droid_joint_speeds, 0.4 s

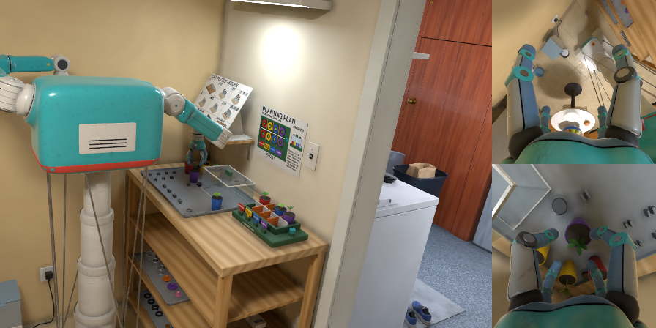R joints 4 58 -1 84 55 -92 -9, 348 -592 112, -4 -3 -100, 99 10 -4, 64, tips 0 -38 123, 38 0 123, 0 39 123, -39 0 123. L joints 92 34 -71 97 -83 92 -8, 415 51 365, 0 0 -100, 0 -100 0, 126, tips 0 73 123, 73 0 123, 0 -73 123, -73 0 123. Torso joints 668. Base. Camera -1573 418 872, 78 -54 -32, -53 -84 12

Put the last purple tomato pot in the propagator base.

[0.00, -0.15, -0.07, -0.19, -0.05, 0.23, -0.11, 0.60, 0.000, 0.017, 0.000, -0.015, 0.000, 0.000, 0.000, -0.016, 0.000, 0.015, 0.000, 0.000, 0.00, 0.00, 0.00, 0.00, 0.00, 0.00, 0.00, 0.00, 0.000, 0.000, 0.000, 0.000, 0.000, 0.000, 0.000, 0.000, 0.000, 0.000, 0.000, 0.000, 0.000, 0.000, 0.000, 0.000]
